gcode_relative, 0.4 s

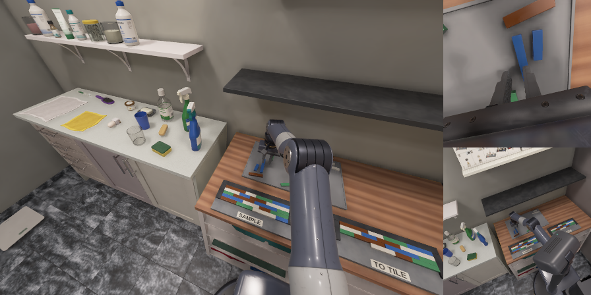R 662 207 872, 0 -1 -100, -10 100 -1, 22. Base. Camera 18 187 1535, 67 29 -69, 40 -92 0

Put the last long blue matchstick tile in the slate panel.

G91 G1 X4.7 Y8.8 Z-1.4 A0.0 B0.2 C-1.1 S21.8
